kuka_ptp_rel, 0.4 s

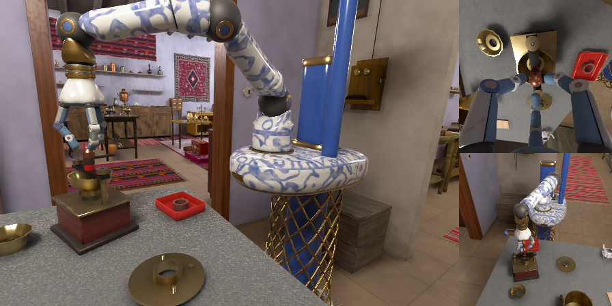R joints -24 53 -54 70 42 77 167, 626 -30 1023, 0 1 -100, -97 24 1, 35, tips 0 -25 147, 22 12 146, -22 14 146. Torso joints 573. Base. Camera 641 644 1140, -52 -83 -22, -85 53 4

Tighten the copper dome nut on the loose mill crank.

PTP_REL {A1 -4.49, A2 -6.96, A3 -4.77, A4 3.61, A5 -3.05, A6 4.29, A7 -0.29}
GRIP(35.4)
SET_torso({t1 -0.9})
